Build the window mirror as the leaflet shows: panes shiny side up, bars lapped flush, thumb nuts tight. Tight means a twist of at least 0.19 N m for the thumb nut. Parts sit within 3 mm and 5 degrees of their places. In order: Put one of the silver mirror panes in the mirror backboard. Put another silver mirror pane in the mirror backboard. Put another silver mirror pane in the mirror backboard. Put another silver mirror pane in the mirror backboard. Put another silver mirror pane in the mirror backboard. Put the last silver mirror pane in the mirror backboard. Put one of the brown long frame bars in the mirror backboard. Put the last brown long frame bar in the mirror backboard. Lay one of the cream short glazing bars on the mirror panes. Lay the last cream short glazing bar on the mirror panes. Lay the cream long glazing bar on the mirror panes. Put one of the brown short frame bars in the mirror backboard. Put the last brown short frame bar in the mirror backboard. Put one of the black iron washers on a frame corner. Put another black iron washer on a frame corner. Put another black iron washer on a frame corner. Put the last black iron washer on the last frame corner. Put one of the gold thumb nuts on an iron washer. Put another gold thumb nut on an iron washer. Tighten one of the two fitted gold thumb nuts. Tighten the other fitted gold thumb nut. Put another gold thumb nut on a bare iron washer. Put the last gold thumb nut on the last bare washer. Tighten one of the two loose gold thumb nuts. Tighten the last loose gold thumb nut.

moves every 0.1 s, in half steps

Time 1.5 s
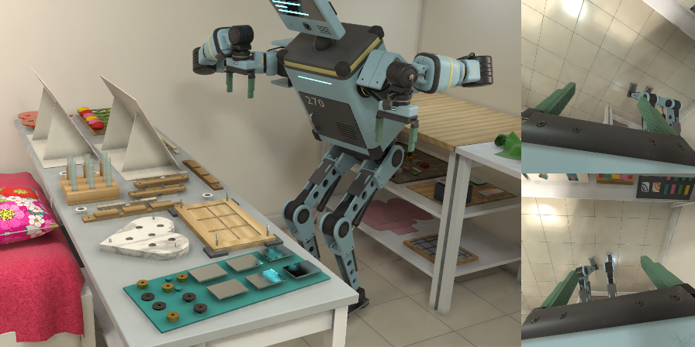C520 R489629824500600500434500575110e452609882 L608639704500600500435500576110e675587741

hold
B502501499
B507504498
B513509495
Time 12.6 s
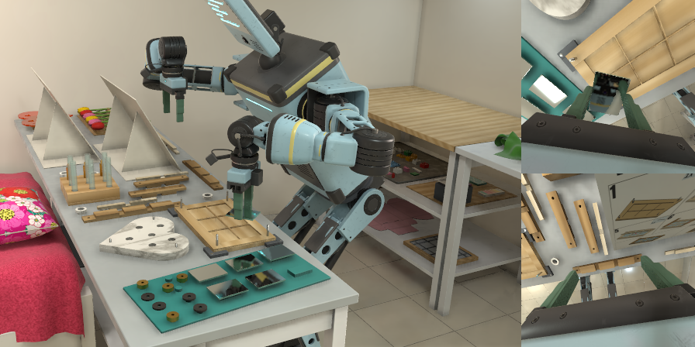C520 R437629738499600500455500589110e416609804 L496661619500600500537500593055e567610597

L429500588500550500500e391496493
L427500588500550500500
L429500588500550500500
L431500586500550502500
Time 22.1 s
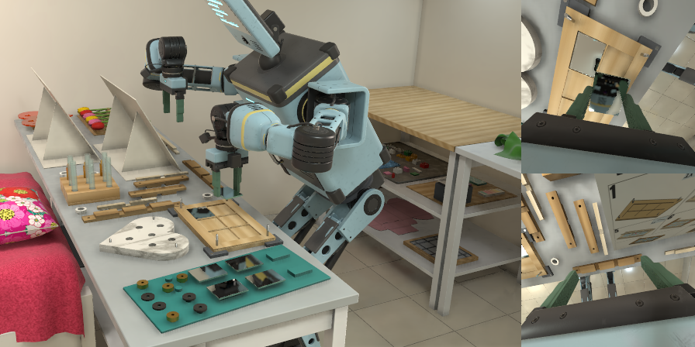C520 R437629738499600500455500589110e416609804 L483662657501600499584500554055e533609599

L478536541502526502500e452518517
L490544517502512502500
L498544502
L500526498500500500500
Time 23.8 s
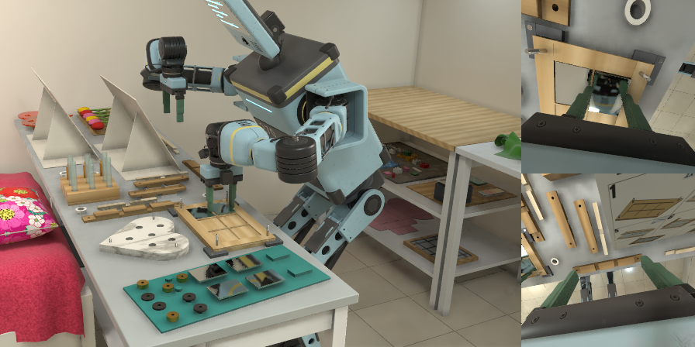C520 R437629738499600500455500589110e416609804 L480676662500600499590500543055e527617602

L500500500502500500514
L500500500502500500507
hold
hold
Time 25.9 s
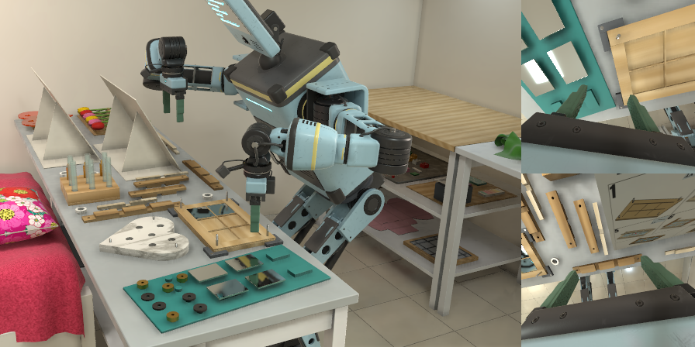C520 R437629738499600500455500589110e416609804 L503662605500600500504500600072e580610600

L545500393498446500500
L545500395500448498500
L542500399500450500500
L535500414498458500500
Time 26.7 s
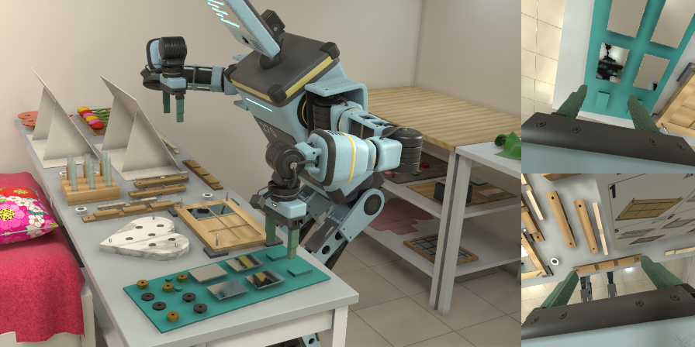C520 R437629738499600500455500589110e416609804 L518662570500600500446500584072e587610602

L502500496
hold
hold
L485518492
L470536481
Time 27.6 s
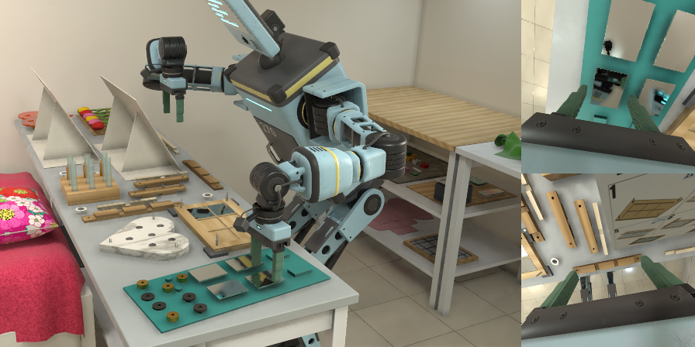C520 R437629738499600500455500589110e416609804 L510673564500600500447500585072e578612599

L496524496500500500500
L500518500
hold
L500502500
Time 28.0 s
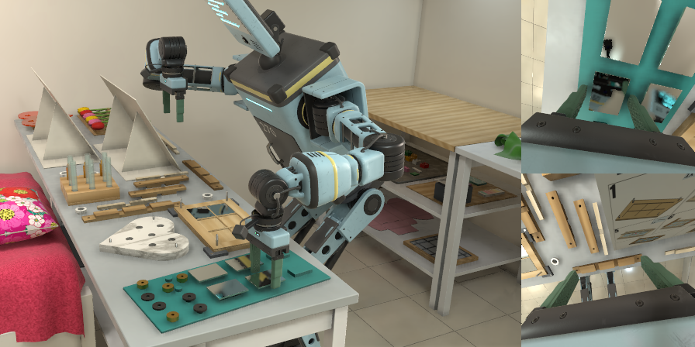C520 R437629738499600500455500589110e416609804 L509677564500600500447500585072e577613599

hold
L500500500500500500460
L500500500500500500460
L500500500500500500460
L500500500500500500460
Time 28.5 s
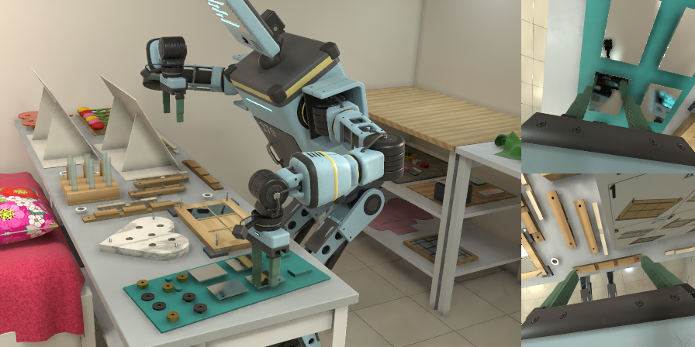C520 R437629738499600500455500589110e416609804 L509677564500600500447500585055e577613599

L500500500500500500490
L500500500500500500490
L500500500500500500490
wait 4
L500482500
L500460500
L500440502500508500500
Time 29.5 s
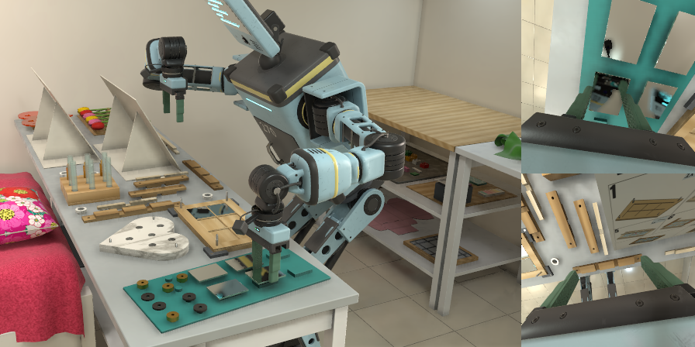C520 R437629738500600500455500589110e416609804 L509672564500600500447500585055e577612599

L497432508500520500500
L480450542500540500500
L462474578500558498500
L452490600500566498500
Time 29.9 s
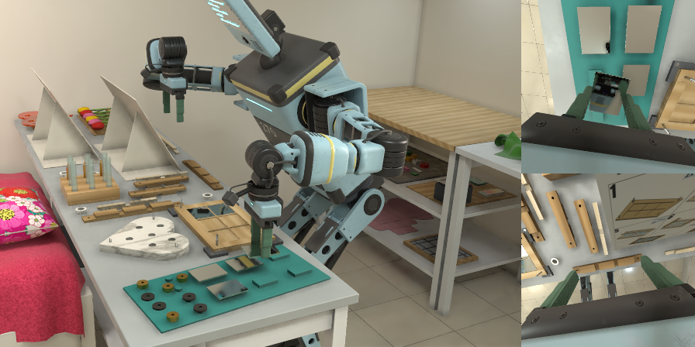C520 R437629738499600500455500589110e416609804 L505662573500600499473501596055e577611599

L449496606502566500500
L449500608502566500500e467498491
L447502608500566500500
L447500610500566500500
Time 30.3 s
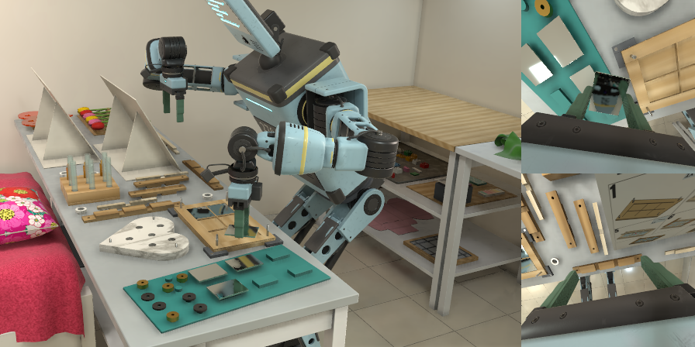C520 R437629738499600500455500589110e416609804 L495661594501600499518501598055e571611598

L449500610502566500500
L449500608502566500500
L447500608500566500500e419502496
L449500606500564500500e414500501
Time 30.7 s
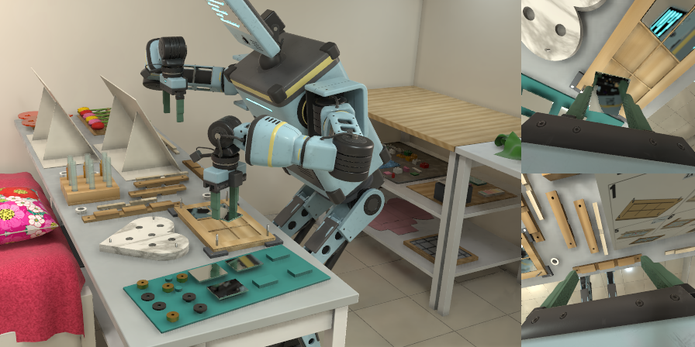C520 R437629738499600500455500589110e416609804 L482661621500600499569501573055e555613596

L454502597500560500500e418504505
L465520572502544500500
L478536542502526500500
L492546519500512500500
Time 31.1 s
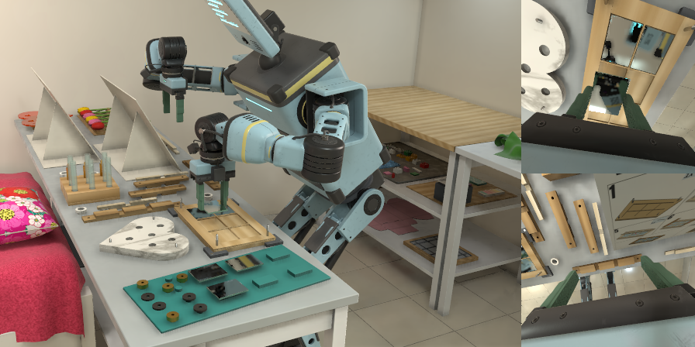C520 R437629738500600500455500589110e416609804 L475665637501600499589500545055e541615598

L499544506
L500526500
L500508498
hold
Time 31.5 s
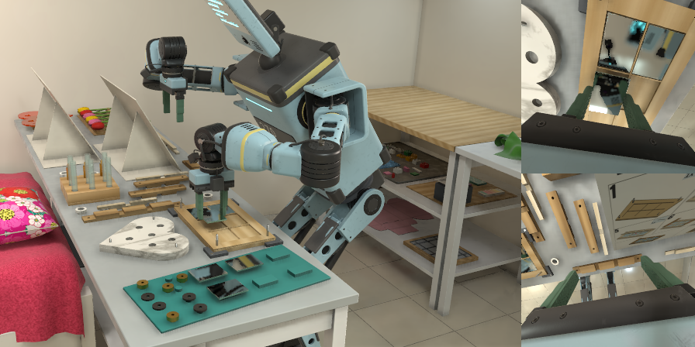C520 R437629738499600500455500589110e416609804 L475672638500600499590500544055e540618598

hold
L500510500502500500500
L502520500
L502518500
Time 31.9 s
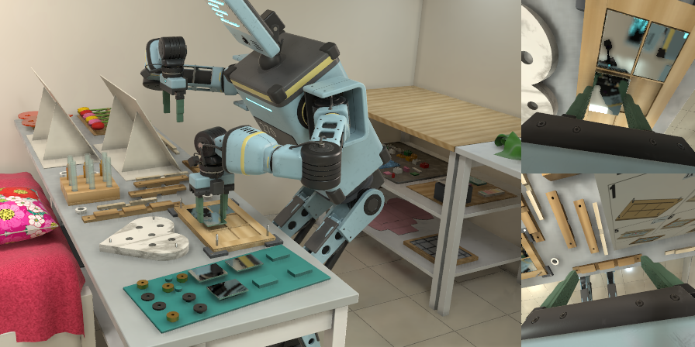C520 R437629738499600500455500589110e416609804 L475674638500600500590500544055e541619598

L500512500
L500508500
L500508500
hold
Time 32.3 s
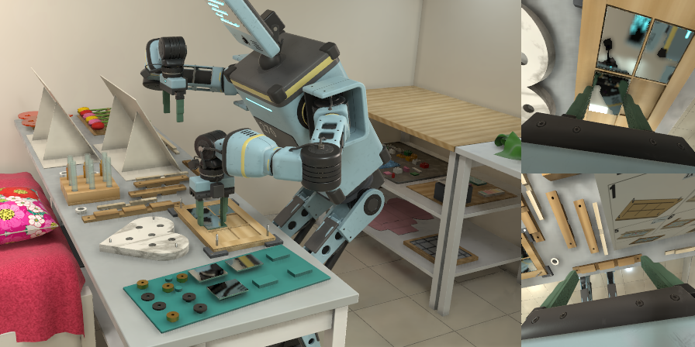C520 R437629738499600500455500589110e416609804 L475676638500600500590500544055e541620598

hold
hold
L500500500500500502514
L500500500502500502507
hold
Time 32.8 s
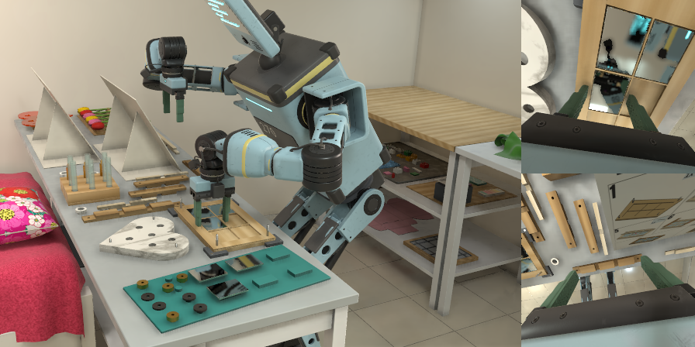C520 R437629738499600500455500589110e416609804 L475676638500600501590500544065e541620598

hold
hold
hold
L498482500
L498460500498498500510
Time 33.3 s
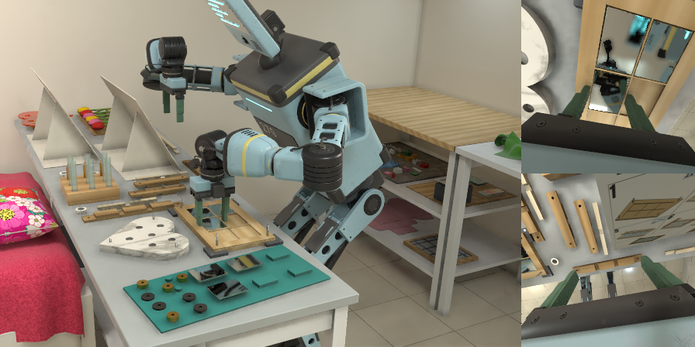C520 R437629738500600500455500589110e416609804 L475675638500600501590500544062e541620598

L500444500500488500500e498474498
L504438496500476500500e502470498
L517452472500456498500e527476493
L535474446500440498500
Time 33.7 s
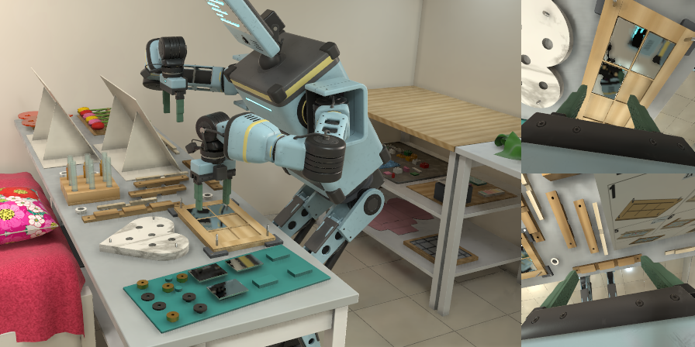C520 R437629738500600500455500589110e416609804 L476663635500600500580500560072e543614597

L543490431500434500500
L547498427500432500500
L548502425500432500500
L548500423500432500500
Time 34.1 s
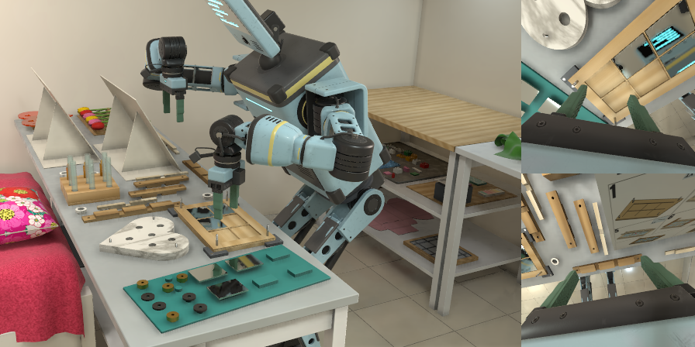C520 R437629738500600500455500589110e416609804 L486662619500600500539500592072e560613596

L548500423500432500500
L548500425500432498500
L546500425500434498500
L546500425498434500500
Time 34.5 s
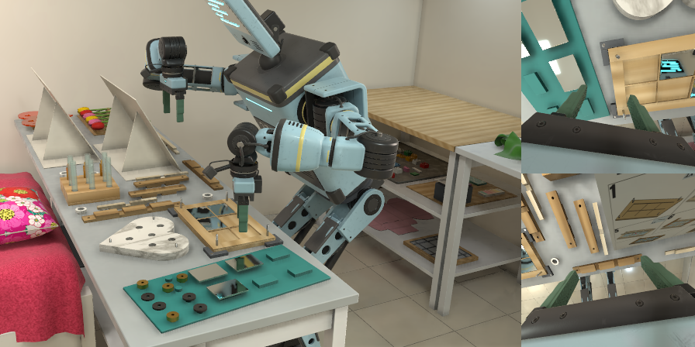C520 R437629738500600500455500589110e416609804 L497662602500600500488500599072e573612598

L543500433498440500500
L536500442500450500500
L526500457500462500500
L517500472500474500500
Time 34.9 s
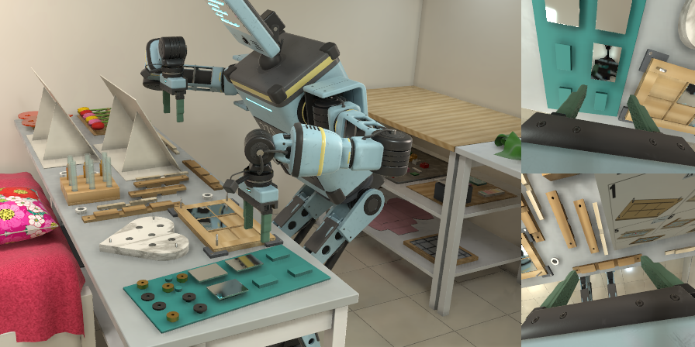C520 R437629738499600500455500589110e416609804 L504662589500600500450500587072e581611600

L509500487
hold
L500500500498500500500
hold
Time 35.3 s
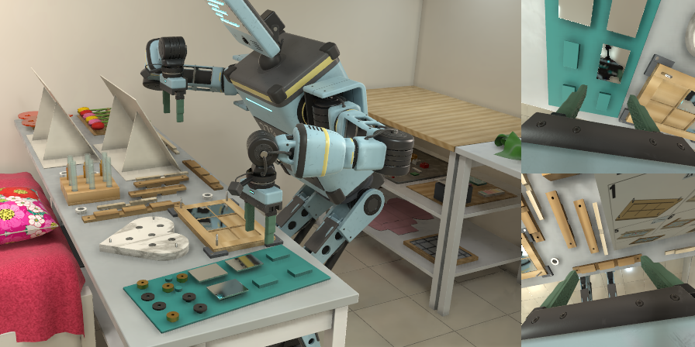C520 R437629738500600500455500589110e416609804 L506662588500600500446500584072e582611600

hold
L485518490
L470536481502500498500
L465546477502502498500
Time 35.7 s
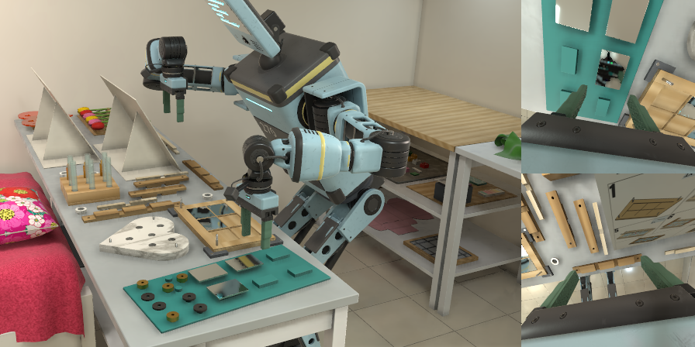C520 R437629738499600500455500589110e416609804 L502666586501600500446500584072e578612599

L465544477e467508491
L476540484e477500494
L487532491e486504497
L496524496
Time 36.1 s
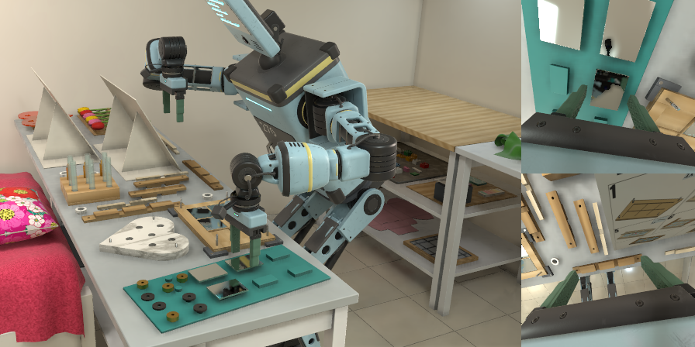C520 R437629738499600500455500589110e416609804 L497674582501600500446500584072e572613598

L498518500
L500508500
hold
L500500500500500500460
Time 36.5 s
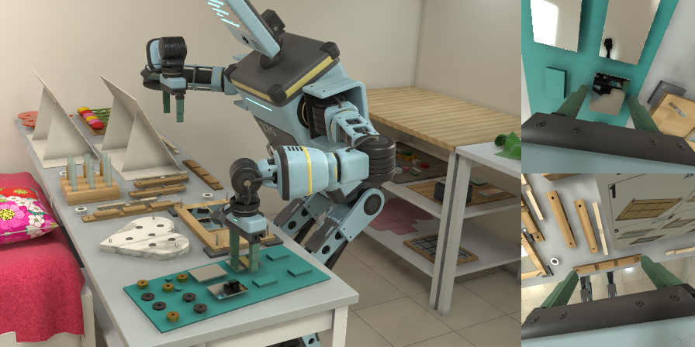C520 R437629738499600500455500589110e416609804 L497677582501600500446500584072e572614598

L500500500502500500460
L500500500502500500460
L500500500500500500490
L500500500500500500490
L500500500500500500490
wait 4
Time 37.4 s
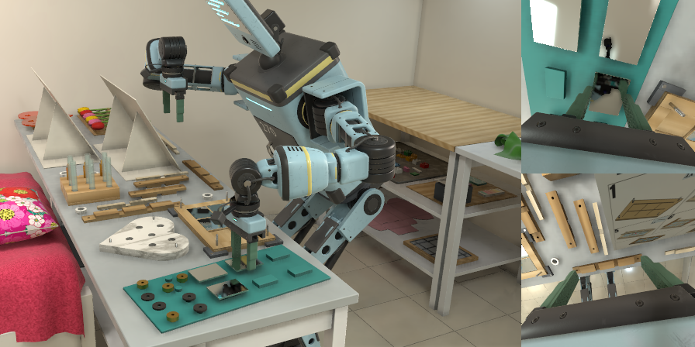C520 R437629738499600500455500589110e416609804 L497677582501600501446500584055e572614598

L500482500
L500462500500502500500
L500444502500508500500
L501436506500520500500
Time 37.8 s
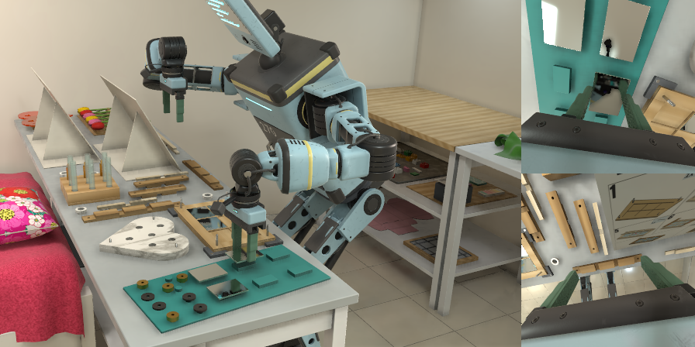C520 R437629738499600500455500589110e416609804 L497669582501600501449500586055e572613598

L495448531500540500500
L490470561500558500500
L488488582500564500500
L487496590500566500500
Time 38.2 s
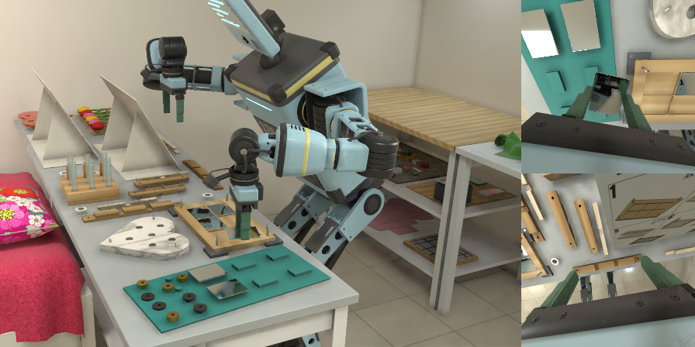C520 R437629738500600500455500589110e416609804 L495662594501600500485500599055e572612598

L486500594500566500500
L486500594500566500500e477498496
L488500594500566500500e473494495
L486500594500566500500
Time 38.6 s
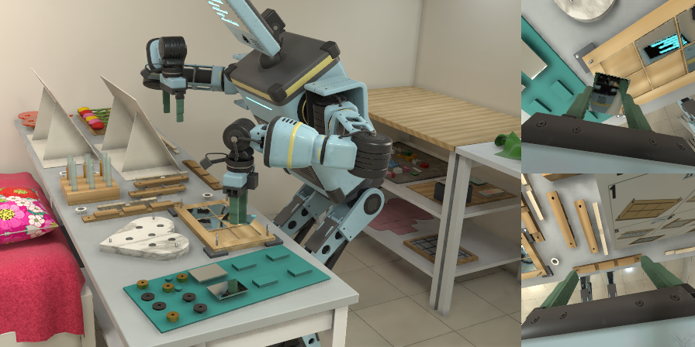C520 R437629738499600500455500589110e416609804 L493661615500600499536501593055e567611597

L486500594502566498500
L486500592502566500500
L487502590500564500500
L489504584500560500500
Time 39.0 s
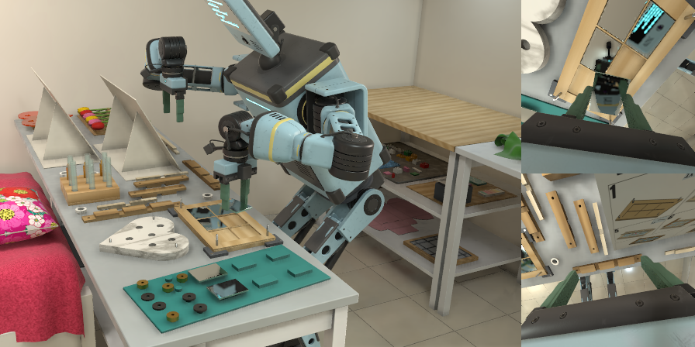C520 R437629738499600500455500589110e416609804 L490662635500600499577501564055e556613596

L491520563500544500500
L494536539502526500500
L498544516
L498542504500502500500
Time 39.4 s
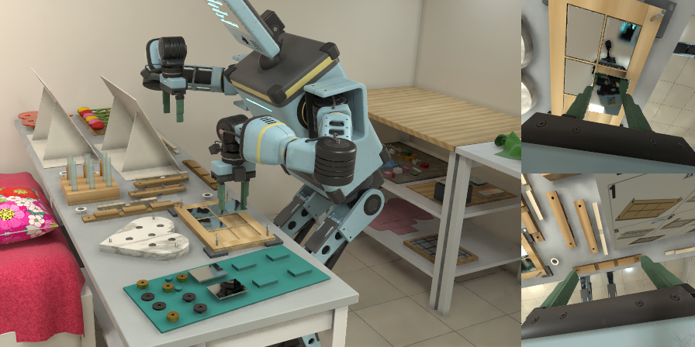C520 R437629738499600500455500589110e416609804 L488668645500600500590500544055e548617597

L500526500
L500508500
hold
hold
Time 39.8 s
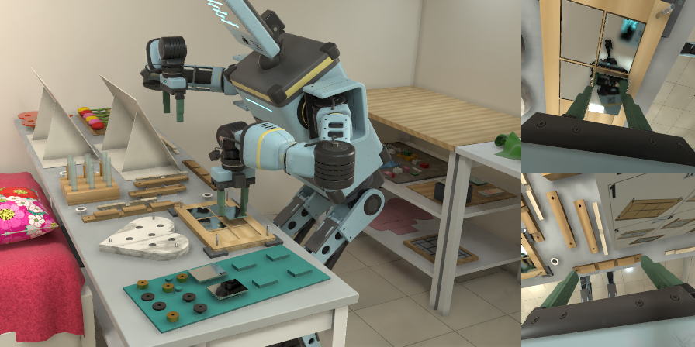C520 R437629738499600500455500589110e416609804 L488672645500600499590500544055e548618597

L500510498
L500520498502500500500e506500499
L500518498
L500510500
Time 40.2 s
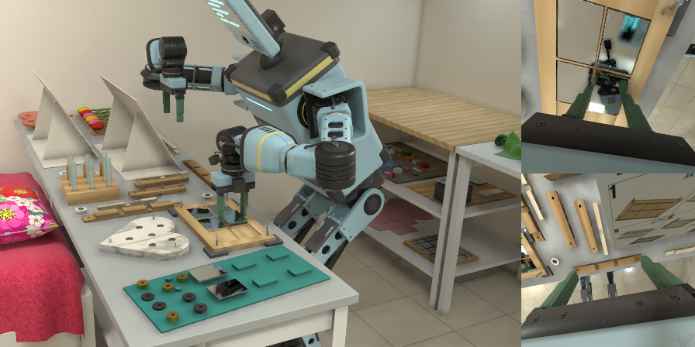C520 R437629738499600500455500589110e416609804 L488675645500600500590500544055e549618597

L500508502
L500506500
L500504500
hold
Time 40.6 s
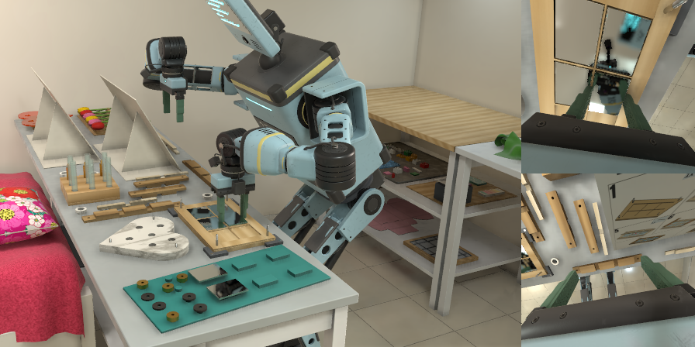C520 R437629738500600500455500589110e416609804 L488676645500600500590500544055e549619597

hold
L502500500500500500514
L500500500500500500507
L500500500
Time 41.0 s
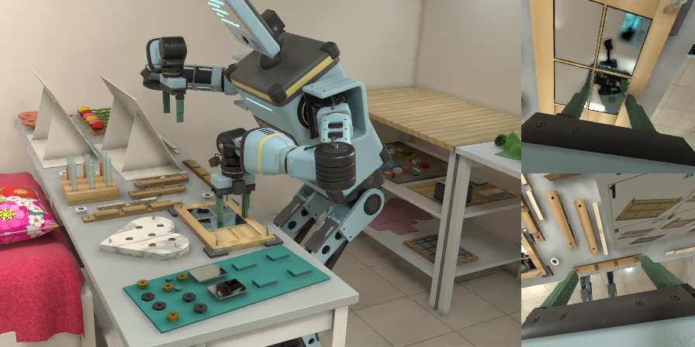C520 R437629738499600500455500589110e416609804 L488676645500600500590500544062e549619597

hold
hold
hold
L500482500
L500462500500500500510
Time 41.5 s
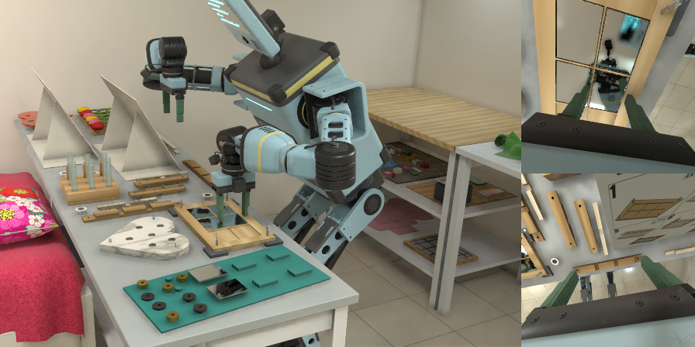C520 R437629738500600500455500589110e416609804 L489675645500600500590500544062e549618597

L500444498500492502500
L501436490500480500500
L505452455500464500500
L509476415500448500500
